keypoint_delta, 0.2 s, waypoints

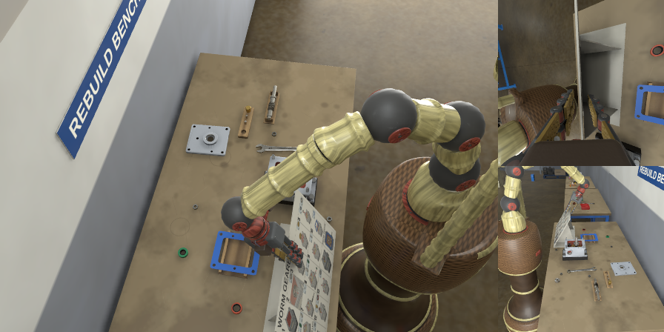R 76 1225 461, 49 86 -9, -85 50 16, 30. Base. Camera 1465, -3 85 53, 100 4 0

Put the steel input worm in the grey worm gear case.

R485475503 B500500500
